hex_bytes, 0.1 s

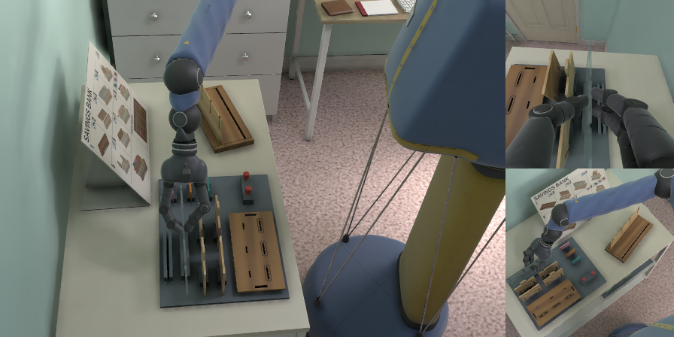R -101 1175 911, 1 82 -58, -100 -5 -8, 0, tips 0 -11 176, 15 9 177, -15 9 177. Camera 2110, 4 73 69, 100 -6 0

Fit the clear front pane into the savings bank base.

7DE80674A7FF80D7F1FFF800800800800800800800800800
